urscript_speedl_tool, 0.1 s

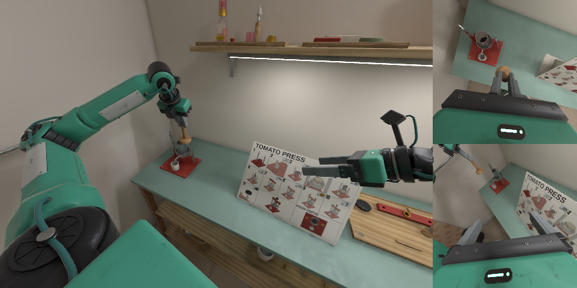R 269 272 280, -60 58 56, 78 25 57, 110. L -141 285 542, 12 93 35, 95 0 -32, 15. Base. Camera 657, 0 58 81, 100 0 0

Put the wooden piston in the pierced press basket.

speedl(in_tool([0.000, 0.000, 0.000, 0.00, 0.00, 0.00]), a=5) # right
rq_move(0) # right
speedl(in_tool([0.061, -0.213, 0.077, 0.02, -0.05, -0.14]), a=5) # left
rq_move(236) # left
set_base([0.000, 0.000, 0.00])
